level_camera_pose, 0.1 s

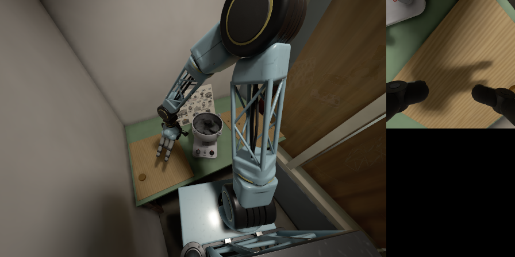R -123 704 443, -2 100 -5, -45 -5 -89, 51, tips 0 -39 161, 30 125 157, 0 36 163, -30 122 159. Base. Camera 1700, 0 78 62, 100 0 0
R469676361498600495455495411051t500500500i500500500m500500500r500500500 B500500500

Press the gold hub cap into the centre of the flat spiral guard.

R461680355500600494492494400052r500504496
